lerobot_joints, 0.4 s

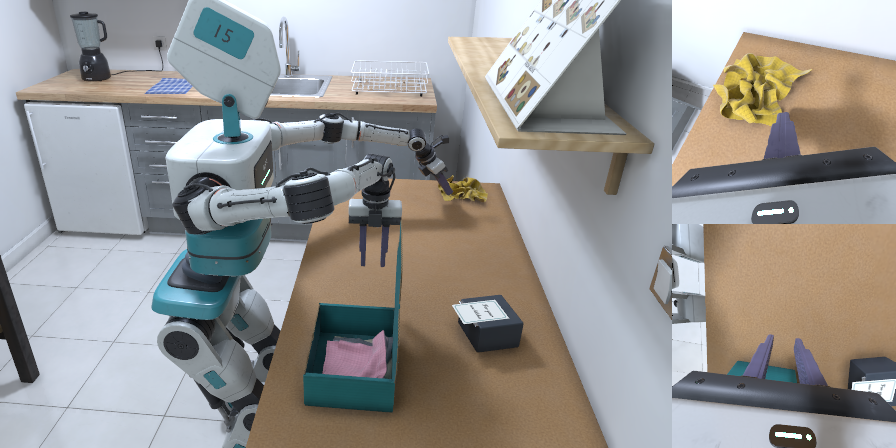R joints 111 26 -106 100 108 -81 -23, 440 -89 933, 0 0 -100, 100 4 0, 39. L joints 82 49 -91 45 76 -50 27, 693 568 847, 52 24 -82, 43 -90 1, 0. Torso joints 310. Base. Camera 464 -1293 1673, -9 88 -47, 99 10 0
{"right_j1.pos": 111.2, "right_j2.pos": 26.5, "right_j3.pos": -106.0, "right_j4.pos": 100.2, "right_j5.pos": 107.8, "right_j6.pos": -80.8, "right_j7.pos": -22.7, "right_grip.pos": 30, "left_j1.pos": 82.1, "left_j2.pos": 49.2, "left_j3.pos": -90.7, "left_j4.pos": 44.7, "left_j5.pos": 76.1, "left_j6.pos": -49.6, "left_j7.pos": 27.3, "left_grip.pos": 0, "t1.pos": 309.7, "forward.pos": 0.0, "left.pos": 0.0, "turn_left.pos": 0.0}

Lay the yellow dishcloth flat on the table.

{"right_j1.pos": 111.2, "right_j2.pos": 26.5, "right_j3.pos": -106.0, "right_j4.pos": 100.2, "right_j5.pos": 107.8, "right_j6.pos": -80.9, "right_j7.pos": -22.8, "right_grip.pos": 30, "left_j1.pos": 79.1, "left_j2.pos": 45.5, "left_j3.pos": -88.0, "left_j4.pos": 34.1, "left_j5.pos": 80.1, "left_j6.pos": -46.8, "left_j7.pos": 18.7, "left_grip.pos": 0, "t1.pos": 309.8, "forward.pos": -0.1, "left.pos": 0.0, "turn_left.pos": 0.0}
